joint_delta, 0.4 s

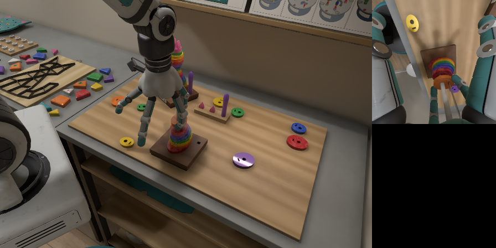R joints -11 0 135 -1 42 50, 418 63 137, 5 -1 -100, 78 -62 4, 130, tips 0 -118 127, 109 -36 131, 31 40 149, -29 40 147, -109 -36 131. Torso joints 677. Base. Camera 157 -409 570, 44 62 -65, 83 -56 3

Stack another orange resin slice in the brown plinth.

R500521507499471501485t500500500i502499498m491497499r507500499l498499498 B500500500
